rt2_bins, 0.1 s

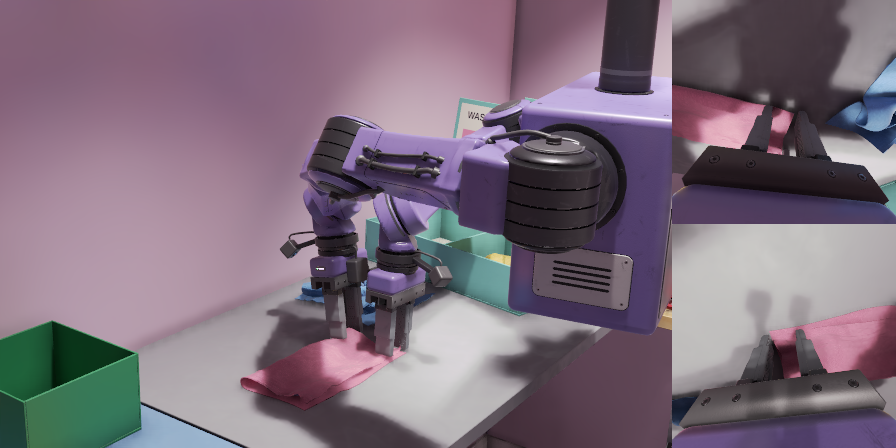R 374 -82 19, 0 6 -100, 17 98 6, 34. L 464 -100 19, -18 8 -98, -17 -98 -5, 33. Base. Camera -162 1193 625, 43 -86 -29, -89 -45 2

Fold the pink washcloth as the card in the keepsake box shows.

0 128 128 127 128 128 128 164 128 128 127 128 128 128 164 128 128 128
